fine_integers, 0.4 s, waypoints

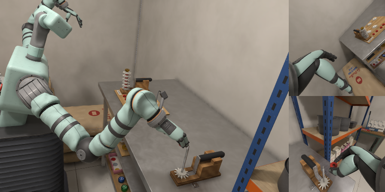R 559 -617 189, 59 15 -79, 24 -97 0, 8, tips 13 24 104, 13 54 106, 6 37 56. L 330 453 374, 0 0 -100, -100 0 0, 81, tips 13 10 103, 18 -89 104, 3 -89 105. Base. Camera 175 -1086 619, 39 82 -43, 92 -38 11
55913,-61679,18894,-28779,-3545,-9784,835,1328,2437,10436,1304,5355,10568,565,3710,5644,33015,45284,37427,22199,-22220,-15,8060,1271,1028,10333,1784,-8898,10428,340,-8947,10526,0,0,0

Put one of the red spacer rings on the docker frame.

59238,-60839,18332,-28778,-3544,-9785,0,1380,2894,10325,1369,4838,10451,560,3695,5579,33032,45295,37418,22198,-22219,-8,8060,1270,1027,10333,1784,-8898,10428,340,-8946,10526,-1,5,5
